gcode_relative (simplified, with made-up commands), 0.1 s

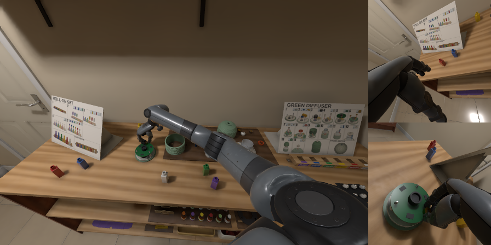R 690 -56 60, -1 0 -100, 32 95 0, 8, tips 15 34 124, 25 60 126, 6 57 124, -13 40 59. L 426 427 292, 0 1 -100, -100 0 0, 96, tips 17 13 122, 29 -106 123, 6 -107 125, -18 -107 121. Base. Head -25 38. Camera 126 -38 612, 71 -33 -62, -43 -90 0

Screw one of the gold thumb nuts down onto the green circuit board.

T1 G91 G1 X-0.4 Y0.5 Z-0.7 A-0.2 B0.0 C-10.2 S0.0
T1 M100 (ring) 0.0 0.5 -1.2
